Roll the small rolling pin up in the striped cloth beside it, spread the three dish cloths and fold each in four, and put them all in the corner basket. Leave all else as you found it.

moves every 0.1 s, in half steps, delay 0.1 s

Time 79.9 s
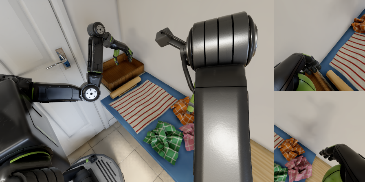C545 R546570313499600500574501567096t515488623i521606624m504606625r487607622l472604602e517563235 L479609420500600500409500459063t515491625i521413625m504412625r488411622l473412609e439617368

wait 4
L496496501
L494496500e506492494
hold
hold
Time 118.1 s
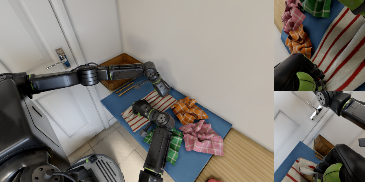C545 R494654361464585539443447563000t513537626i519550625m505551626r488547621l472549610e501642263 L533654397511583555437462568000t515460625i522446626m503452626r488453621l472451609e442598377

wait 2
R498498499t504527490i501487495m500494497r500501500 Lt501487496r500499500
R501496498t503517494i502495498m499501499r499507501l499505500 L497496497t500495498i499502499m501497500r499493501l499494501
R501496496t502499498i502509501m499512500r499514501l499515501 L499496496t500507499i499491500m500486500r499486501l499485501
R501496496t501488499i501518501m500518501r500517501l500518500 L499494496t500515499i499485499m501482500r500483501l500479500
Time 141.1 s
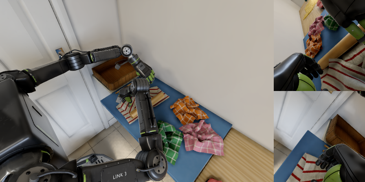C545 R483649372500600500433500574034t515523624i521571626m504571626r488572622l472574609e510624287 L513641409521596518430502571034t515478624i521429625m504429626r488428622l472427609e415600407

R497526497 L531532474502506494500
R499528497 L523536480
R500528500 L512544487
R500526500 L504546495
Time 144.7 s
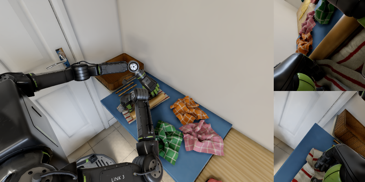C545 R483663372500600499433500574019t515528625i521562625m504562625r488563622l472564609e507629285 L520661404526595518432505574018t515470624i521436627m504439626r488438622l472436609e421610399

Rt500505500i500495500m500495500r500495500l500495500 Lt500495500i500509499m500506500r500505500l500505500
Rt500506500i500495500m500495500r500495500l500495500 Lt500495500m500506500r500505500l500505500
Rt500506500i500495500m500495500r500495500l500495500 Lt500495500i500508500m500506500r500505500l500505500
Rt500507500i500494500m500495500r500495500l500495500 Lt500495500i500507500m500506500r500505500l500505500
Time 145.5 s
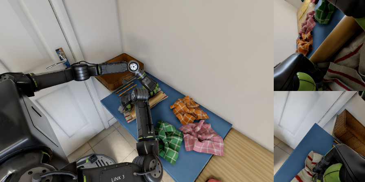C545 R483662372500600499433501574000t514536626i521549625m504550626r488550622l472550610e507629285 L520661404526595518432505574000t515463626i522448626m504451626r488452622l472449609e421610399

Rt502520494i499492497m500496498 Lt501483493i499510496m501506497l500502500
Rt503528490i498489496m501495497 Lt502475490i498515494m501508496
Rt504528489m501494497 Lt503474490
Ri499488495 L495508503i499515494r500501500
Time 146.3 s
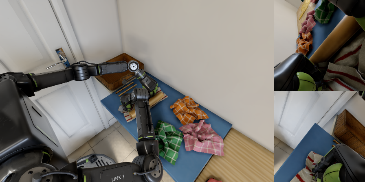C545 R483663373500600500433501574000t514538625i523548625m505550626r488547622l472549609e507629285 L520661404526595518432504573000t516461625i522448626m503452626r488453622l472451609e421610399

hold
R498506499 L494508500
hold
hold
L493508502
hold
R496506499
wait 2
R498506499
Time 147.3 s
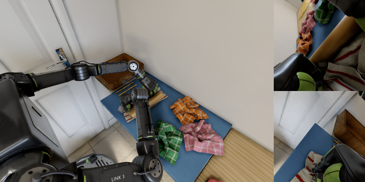C545 R482663373500600500433501574000t514538625i523548625m505550626r488547622l472549609e507629285 L520661404526595518432504573000t516461625i522448626m503452626r488453622l472451609e421610400

R498502499 L493504502
R498496499 L493498502
R496488501 L495490503
R493476502 L494480506
R491470503 L493472508t501480492i497513495m501506497e497480510
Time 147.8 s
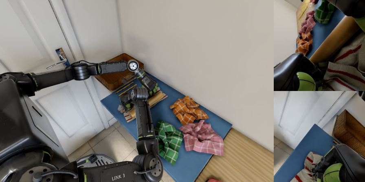C545 R482660373500600499433501574000t514539625i523548625m505550626r488547622l472549609e507628286 L519660405525595518432504574000t516461625i522448626m503453626r488453622l472451609e420609401

R488468505 L491470510t500486495i498510496m501504498
R488472505 L493472508t500487495
R490478505 L493480508
R492486504 L496486505
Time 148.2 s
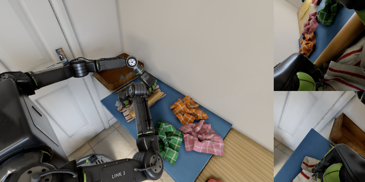C545 R480655374500600499433501574000t514539625i523548625m505550626r488547622l472549609e507627288 L518655407525595518432504574000t516461625i522447626m504453626r488453622l472451609e419606402

R496492501 L497492501i498509497
Lt500486496
hold
hold
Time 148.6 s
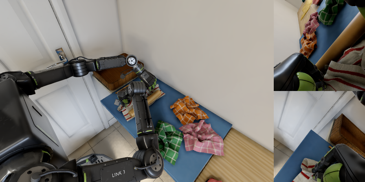C545 R479654375500600499433501574000t514539625i523548625m505550626r488547622l472549609e507626289 L518654408525595518432504574000t516462625i521448626m504453626r488453622l472451609e419605403

R498500499t503525490i497489495 L498500499t500487496m500503499r500499500l500499500
R498502499t502514494i498497498m499501498r499507501l499506501 L498502499t500495497i500502499m500496500r499493501l498493501
R498506499t501496499i498512501m499512500r499516501l499516501 L496506499t499508499i500490500m500488500r499479502l498484501
R497508501t501484500i499520501m500515500r499519500l500520500 L496508499t499515499i500483500m500478500r499480500l500478500
R497508501t502480500i499519500m500515499r501513499l501518499 L496508501t500517500i500481500m500483500r501487499
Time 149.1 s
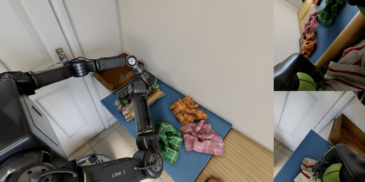C545 R479655375500600499433501574000t514540624i522552625m504554625r487554623l471555610e507626289 L518655408525595518432504574000t515462625i521447627m504448626r487445623l471444610e419606403

R497508501t500485500i499514499m500512500r501509499l501509499 L496506501t500511500i500488499m500487500r501492498
R498506499t500494500i499506499r501507500l501505499 L496506499t500504500l501496500
R496504499t500499500m500503501r500505500 L496504499l501498500
hold
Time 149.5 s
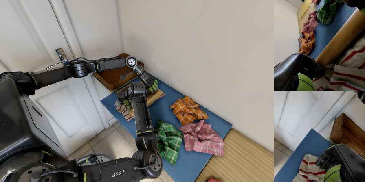C545 R479657375500600499433501574035t515522624i521571625m504571625r488569622l472572609e507627289 L517656408525595518432504573034t515478624i521429626m504430625r488430621l472427609e418607403

Rt500501500 Lr500499500
hold
hold
R501484498 L497494497t500511500i500489500m501486500r500489500l500489500
R501466496 L497484497t500516500i500484500m501483500r500486500l500486500
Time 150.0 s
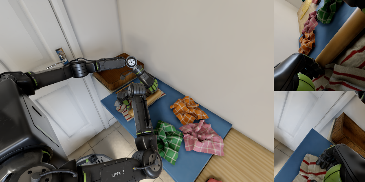C545 R479656375500600499433501574034t515522624i521572625m504571625r488572622l472574609e507627289 L517656408525595518432504573038t515480625i521426626m504427625r488426621l473424610e418607403

R501448496 L497472495m501480499r500486500
R502440492 L497462495i500492500m500493500r500493500
R511448478500506500500 L495458496m500499500l500497499
R522462465500512500500 L495460496m499503500
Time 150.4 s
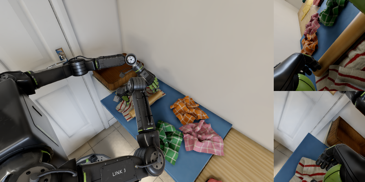C545 R480646373500600499434501575034t515522624i521572625m504571625r487572622l472574609e510623289 L517650408525595518432504574067t515494625i521412626m504410625r487413622l472412609e417604404

R530474453500516500500i500499500 L494466487499500504500i500501500
R534480448500520500500 L492472479496500507500i500501500
R534484446500520500500 L490480472495500509500
R536482446500520500500 L489486467493500510500
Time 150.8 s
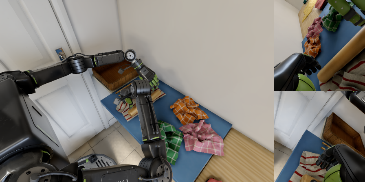C545 R487642364500600500443501582034t515522624i521571625m504571625r487572622l472574609e513622281 L516644405522596516432503574067t515494624i521413626m504412625r487412622l472410609e417602405

R536482446500520500500 L490488465492502512500
R534482448500520500500 L490488465492502512500
R534482448500520500500 L488488465492500512500
R534482446499520502500 L488488465490500512500
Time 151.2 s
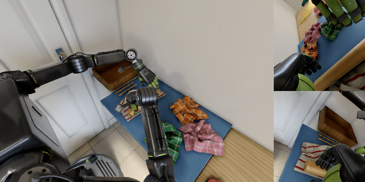C545 R496638352500600500458500591034t515522624i521571625m504571625r487572622l472574609e516620264 L513642397513599510433501574067t515494624i521413626m504412625r487412622l472410609e419600404

R534482446500520500500 L488486465490500512500e510488495
R534482448500518500500 L488486465492500512500
R530484453500518500500 L489488469493500510500
R526486458500516500500 L490490472493500510500
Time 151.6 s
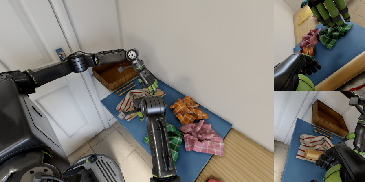C545 R503634341500600501471499596034t515522624i521571625m504571625r487572622l472574609e517618251 L511640389504600504433500574067t515494625i521413626m504412625r487412622l472410609e421598403

R521488467498512499500 L492492479493500508500
R516490476498510499500 L493492483496500505500
R506494487
R499496496500502500500
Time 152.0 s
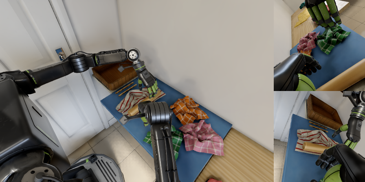C545 R507633335500600500478500598034t515522624i521571625m504571625r487572622l472574609e517615245 L510639385500600500433500574067t515494625i521413626m504412625r487412622l472410609e422597403

hold
R498498499
hold
hold
L495510496t500498500r500503500l500503501
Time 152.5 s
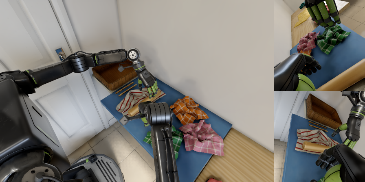C545 R507632335500600500479500598034t515522624i521571625m504571625r487572622l472574609e517615244 L510639385500600500432500574067t515494625i521413626m504412625r487412622l472410609e422597403

L494522494t501491500i500504500m500503500
L494534494t500497500i500501500m500501500r500502500
L494542492498502499500t500490500i500506500m500504500l500501500
L494548492t500502500i500501500m500502500
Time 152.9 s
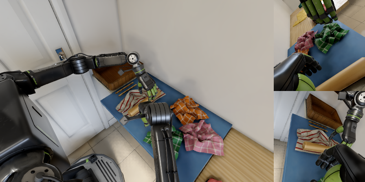C545 R507632335500600500479500598034t515522624i521571625m504571625r487572622l472574609e517615244 L509646384500600500433500574058t515488625i521416626m504414625r488415622l472413610e421602402

L494546492
L495546496t500505500i500498500
L496544499
L498536499e504510493
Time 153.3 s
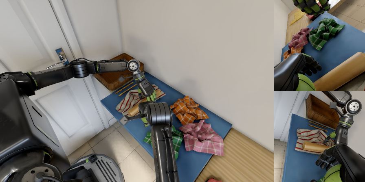C545 R507632335500600500479500598034t515522624i521571625m504571625r487572622l472574609e517615244 L509656383500600500433500574060t515490625i521416626m504416625r488415622l472413609e421607401

L498524499
L497510501
hold
hold
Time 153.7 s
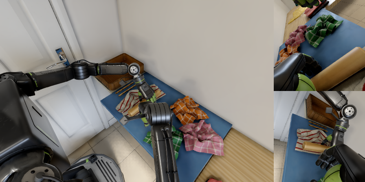C545 R507633335500600500479500598034t515522624i521571625m504571625r487572622l472574609e517615244 L509660383500600500433500574060t515491625i521416626m504416625r488415622l472413609e421608400

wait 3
Lt500496500i500504500m500505500r500505500l500505500
hold
Lt500495500i500504500m500505500r500505500l500504500
Lt500496500i500505500m500505500r500505500l500504500
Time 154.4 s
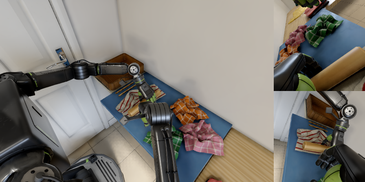C545 R507633335500600500479500598034t515522624i521571625m504571625r487572622l472574609e517615244 L509660383500600500433500574053t515487625i521419626m504420625r488419622l472418609e421608400

Lt500496500i500505500m500505500r500505500l500504500
Lt500496500i500505500m500505500r500505500l500504500
Lt500496500i500506500m500505500r500505500l500504500
Lt500495500i500506500m500505500r500505500l500504500
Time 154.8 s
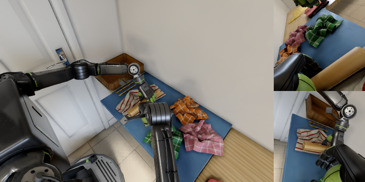C545 R507632335500600500479500598034t515522624i521571625m504571625r487572622l472574609e517615244 L509660383500600500433500574043t515483625i521425626m504426625r488425622l472422609e421608400

Lt500495500i500506500m500505500r500505500l500504500
Lt499500500m500499500r500505500l500505500
Lt500492499i500504499m500501500r500501500l500506500
Lt501484497i500508498m500503499r500502499
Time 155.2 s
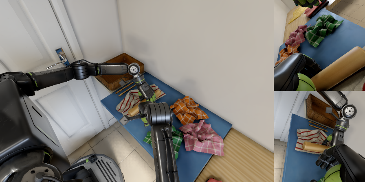C545 R507633335500600500479500598034t515522624i521571625m504571625r487572622l472574609e517615244 L509660383500600500433500574038t515482625i521430626m504428625r487430622l472429609e421608400

Lt502476494i500512497m500507498r500503499l500505500
Lr500503499
Ll501502500
Ll501502500
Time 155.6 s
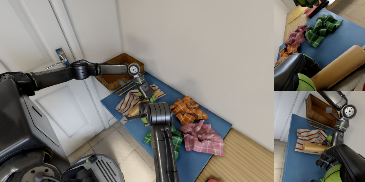C545 R507633335500600500479500598034t515522624i521571625m504571625r487572622l472574609e517615244 L509660383500600500433500574035t516480624i521430626m503430625r487430621l472433610e421608400

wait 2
L496490499
L496480499
L498470499
L498464499
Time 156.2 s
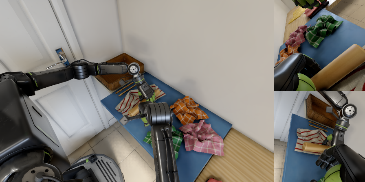C545 R507633335500600500479500598034t515522624i521571625m504571625r487572622l472574609e517615244 L509659383500600500433500574035t517480624i521430626m503430625r487430621l472433610e420607401

L498458499
L497458501
L498468499
L496478499
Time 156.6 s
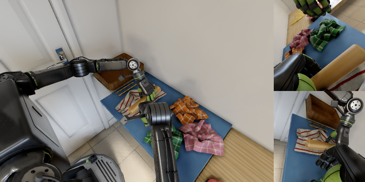C545 R507632335500600500479500598034t515522624i521571625m504571625r487572622l472574609e517615244 L509650383500600500433500574035t517480624i521430626m503430625r487430621l472433610e421604402

hold
hold
hold
hold
hold
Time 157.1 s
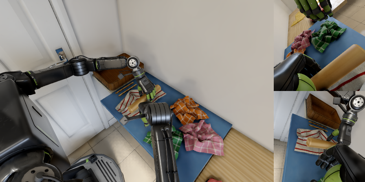C545 R507633335500600500479500598034t515522624i521571625m504571625r487572622l472574609e517615244 L509649383500600500433500574035t517480624i521430626m503430625r487430621l472433610e420603402

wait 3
Le506520489
Le508536482
Le509538480
L497496501e509534478
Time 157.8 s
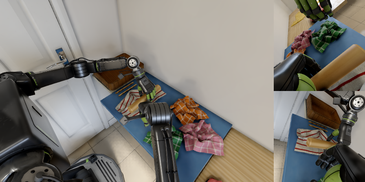C545 R507633335500600500479500598034t515522624i521571625m504571625r487572622l472574609e517615244 L509649383500600499433500574035t517480624i521430626m503430625r487430621l472433610e421609400

Le510534474
Le513532473
L498496499e514528471
Le512520476
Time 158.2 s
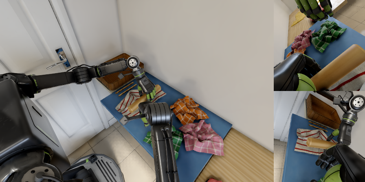C545 R507633335500600500479500598034t515522624i521571625m504571625r487572622l472574609e517615244 L509649383500600499433500574035t517480624i521430626m503430625r487430621l472433610e423616394

hold
hold
hold
hold
